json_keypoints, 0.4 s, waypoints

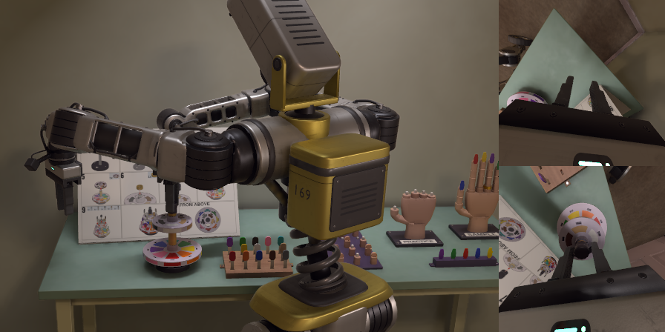R 425 83 168, 0 0 -100, -72 69 0, 34. L 581 300 152, 0 0 -100, 100 3 0, 32. Base. Camera -931 851 774, 76 -57 -31, -59 -81 3
{"right": {"points": [424.5, 82.8, 288.2, 444.3, 64.4, 168.2, 405.0, 101.9, 168.2]}, "left": {"points": [580.7, 300.3, 272.2, 606.7, 300.5, 152.1, 554.7, 299.0, 152.2]}, "base": [0.0, 0.0, 0.000]}

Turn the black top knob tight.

{"right": {"points": [422.3, 83.1, 288.6, 448.3, 74.4, 168.7, 397.2, 93.0, 168.6]}, "left": {"points": [580.7, 300.2, 272.1, 606.7, 300.5, 152.1, 554.7, 299.0, 152.1]}, "base": [-0.1, 0.0, 0.000]}
